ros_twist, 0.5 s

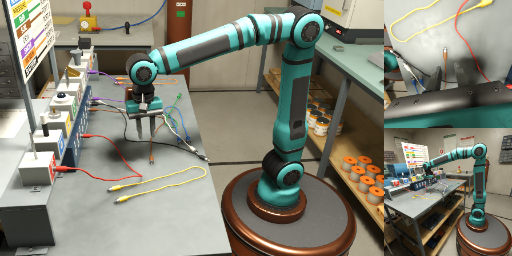R 624 143 906, -5 5 -100, 97 24 -3, 31. Base. Camera 595 1147 1521, -10 -86 -51, -99 10 4

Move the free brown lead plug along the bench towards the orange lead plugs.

twist: {linear: {x: -0.016, y: 0.009, z: -0.066}, angular: {x: 0.16, y: -0.02, z: -0.21}}
gripper: {position: 0.031}
cmd_vel: {linear: {x: 0.000, y: 0.000}, angular: {z: 0.000}}
